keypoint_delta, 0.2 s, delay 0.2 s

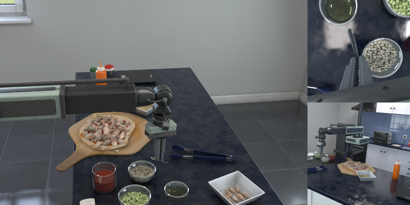R 39 859 1210, -3 100 -8, -92 -6 -39, 5. Camera 964, 1 46 89, 100 -2 0

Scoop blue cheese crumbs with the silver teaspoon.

R451488506537479425547481428
